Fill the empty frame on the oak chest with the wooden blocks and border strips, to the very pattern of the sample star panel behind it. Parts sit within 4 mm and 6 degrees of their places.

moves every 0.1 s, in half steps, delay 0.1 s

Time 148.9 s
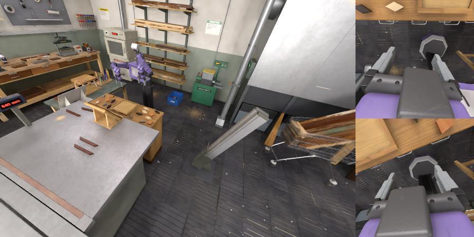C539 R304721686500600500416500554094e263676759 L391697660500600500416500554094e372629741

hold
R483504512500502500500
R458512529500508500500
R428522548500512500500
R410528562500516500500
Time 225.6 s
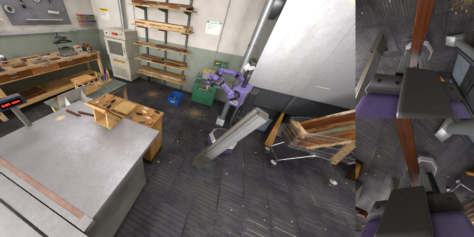C539 R681716773500600500591500541025e768675785 L630716713500600500566500576024e643649629

B576503533
B575503533
B574502530
B574502530
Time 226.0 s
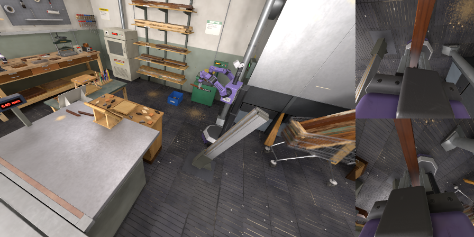C539 R645716786500600500587500550025e729675806 L599716721500600500557500582024e621649639

B572502530
B570502531
B568502529
B566502528
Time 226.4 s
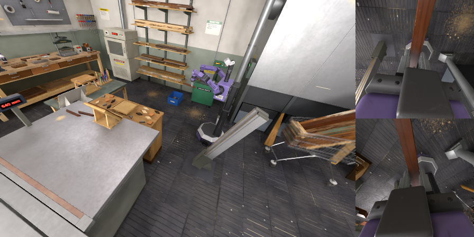C539 R609716795500600500582500558025e691675822 L570716725500600500550501587024e599649646

B564502527
B562502526
B559501524
B556501523
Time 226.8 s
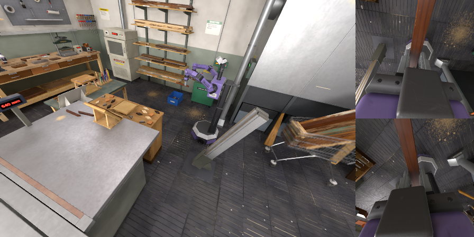C539 R577716799500600500576500565025e656675834 L544716727500600500542500591024e579649650

B553501523
B550501522
B547501519
B544501518
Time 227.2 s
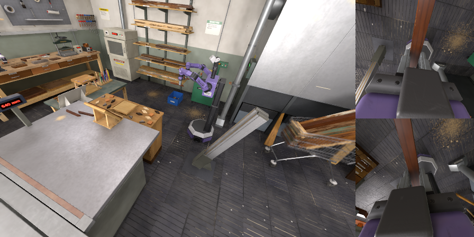C539 R551716801500600500572500570025e626675841 L522716726500600500536500593024e562649652

R502498500 L502498500 B540501517
B536501515
B532500513
B529500511
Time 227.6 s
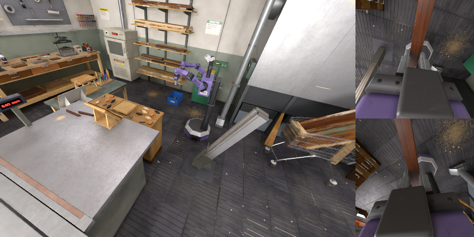C539 R530716801500600500568500574025e602675845 L506716725500600500531500595024e550649653

B525500510
B521500509
B516500507
R504498499 B512500506
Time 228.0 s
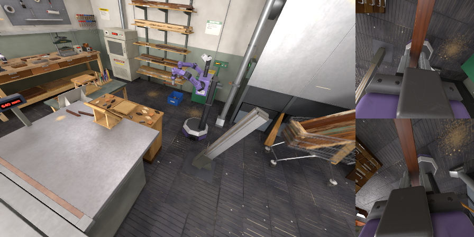C539 R519716801500600500566500575025e588675848 L497716725500600500528500596024e541649654

B508500505
B505500504
L502498500 B503500503
B505500503
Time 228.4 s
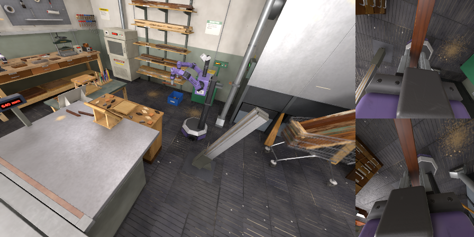C539 R515716801500600500565500576025e583675848 L494716724500600500527500596024e538649654

B510500504
B516500505
B521500505
B526500505
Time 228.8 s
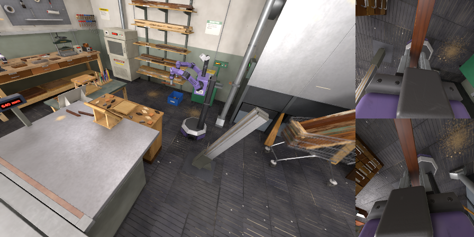C539 R510715800500600500564500577025e578675849 L490716724500600500526500597024e535649654

B531500506
B536500507
B541500509
B546500511
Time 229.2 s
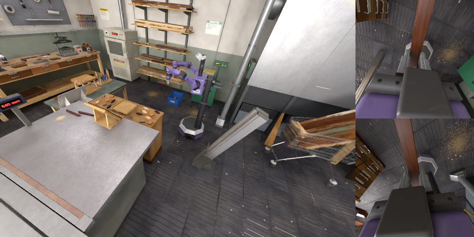C539 R495715801500600500562500578025e563675851 L476716724500600500524500597024e525649655

B550500512
B553501513
B557501515
B561501515
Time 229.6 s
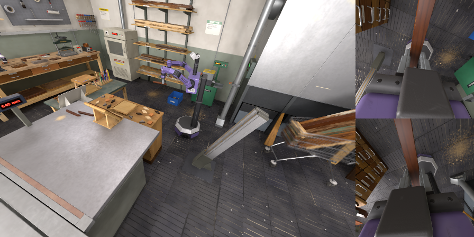C539 R471716802500600500559500580025e539675854 L455716724500600499520501598024e507649657

B564501514
B566501516
B569501516
B571501517
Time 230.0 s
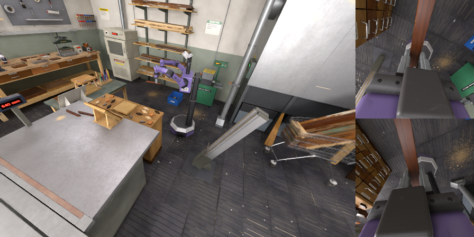C539 R441716802500600500556500583025e507675857 L429716723500600500516500599024e484649659

B573501518
B574501518
B575501518
B576501519
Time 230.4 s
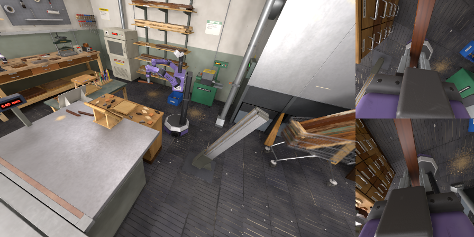C539 R407716800500600500551500586025e470675858 L399716721500600500510500599024e458649659

B576502519
B576502519
B575501518
B575501516
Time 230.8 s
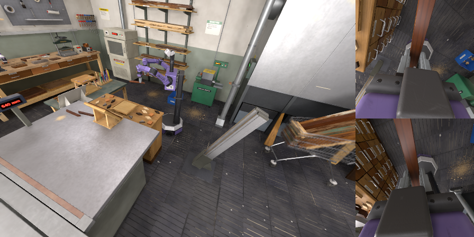C539 R371716795500600500546500589025e431675857 L368716715500600500504500600024e431649657

B573501518
B572502518
B570501517
B568501515
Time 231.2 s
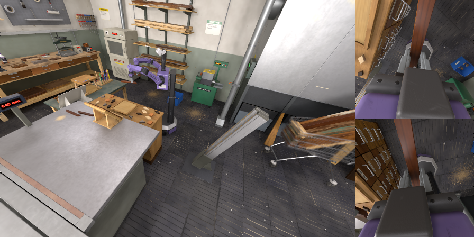C539 R338716789500600500541500591025e394675854 L339716709500600499499501600024e404649655

B565501515
B562501516
B558501514
B555501513
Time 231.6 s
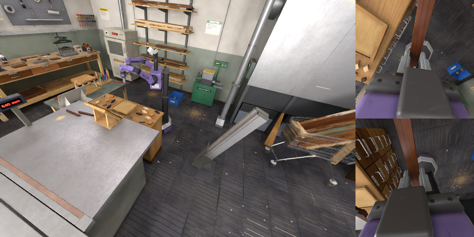C539 R309716782500600500537500593025e361675850 L313716703500600500495500600024e380649651

B551501512
B547501511
B542501510
B538501508
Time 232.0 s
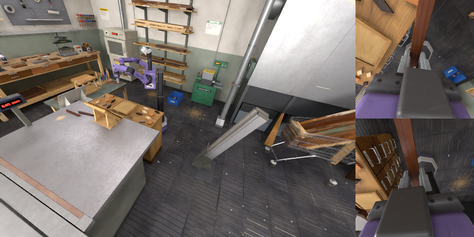C539 R286716776500600500534500594025e335675845 L293716697500600500491500600024e362649648

B534501507
B529501506
B523500504
B518500502
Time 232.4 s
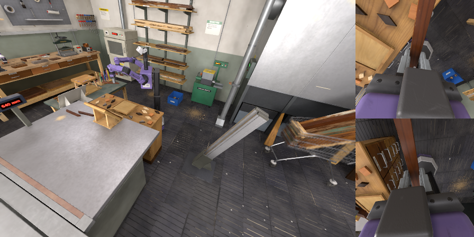C539 R272716771500600500531500595025e318675841 L281716692500600500488500599024e350649645

B513500503
B508500503
hold
hold
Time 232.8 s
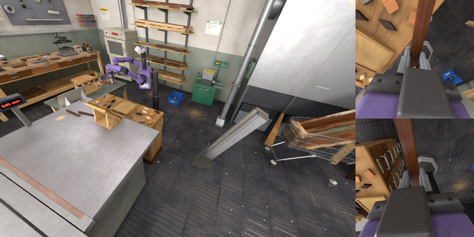C539 R267716770500600500531500595025e312675840 L276716692500600500488500599024e345649644

B501500502
B502500503
B503500502
B504500502
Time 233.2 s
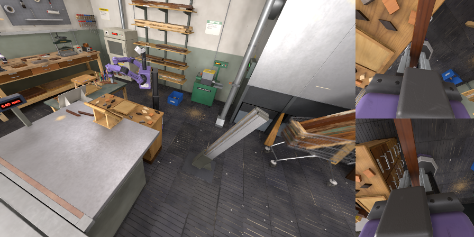C539 R267716770500600500531500595025e311675840 L276716691500600500488500599024e344649644

B506500502
B507500502
B507500501
B507500501
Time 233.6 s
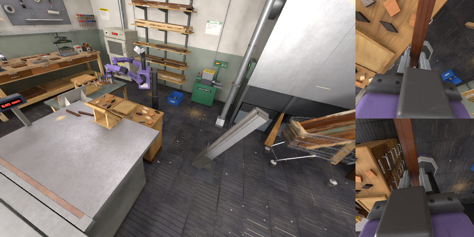C539 R264716769500600500530500595025e308675839 L274716690500600500487500599024e343649643

B508500501
B509500502
B509500502
B510500502
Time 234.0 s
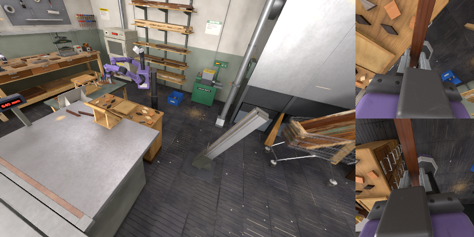C539 R260716768500600500530500595025e304675838 L271716689500600500487500599024e340649642

B510500502
B511500503
B511500503
B511500503
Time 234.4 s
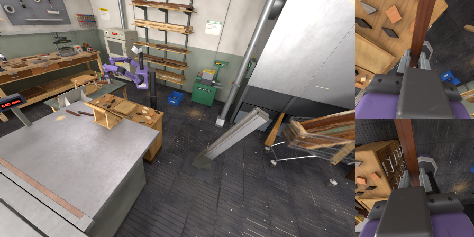C539 R256716766500600500529500596025e299675837 L267716687500600500486500599024e336649641

B511500502
B511500502
B511500503
B510500503
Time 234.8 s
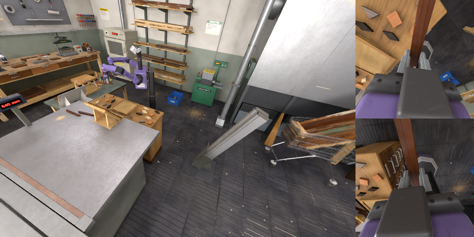C539 R251716764500600500528500596025e294675836 L263716686500600500485500599024e332649640

B510500503
B510500502
B510500502
B509500502
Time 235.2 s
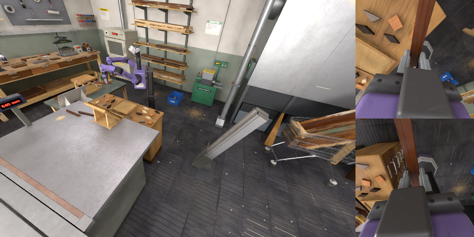C539 R247716763500600500528500596025e289675834 L259716684500600500485500599024e329649639

B509500502
B508500502
B507500502
B506500502
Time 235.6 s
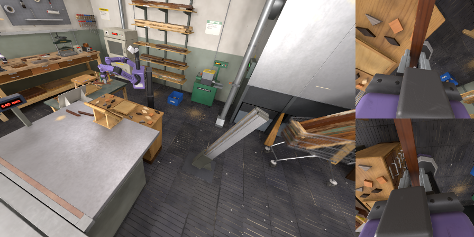C539 R243716761500600500527500596025e284675833 L256716683500600500484500599024e326649638

B506500502
B505500501
B504500501
hold
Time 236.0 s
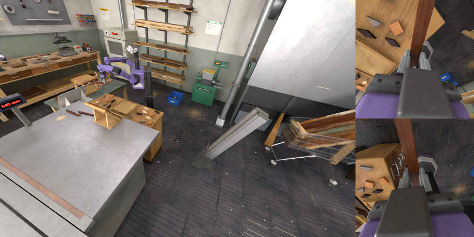C539 R240716761500600500527500596025e282675833 L253716682500600500484500599024e324649638

B502500501
hold
hold
hold
